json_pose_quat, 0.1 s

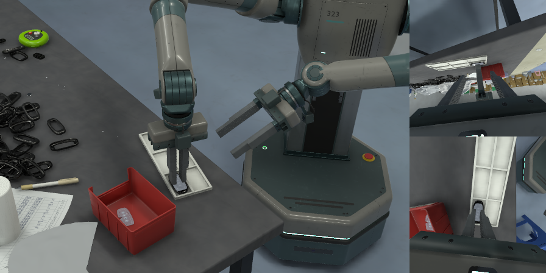R 695 -433 29, -1 0 -100, -48 88 0, 13. L 628 -318 98, 43 -75 -50, 87 50 0, 75. Camera 1762 -278 1010, -78 -7 -62, -11 99 3
{"right": {"position": [0.695, -0.433, 0.029], "rotation": [0.003, 0.245, -0.969, -0.002], "gripper": 0.013}, "left": {"position": [0.628, -0.318, 0.098], "rotation": [0.432, 0.434, 0.749, -0.252], "gripper": 0.075}}

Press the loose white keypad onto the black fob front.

{"right": {"position": [0.695, -0.434, 0.026]}, "left": {"rotation": [0.433, 0.434, 0.749, -0.252]}}
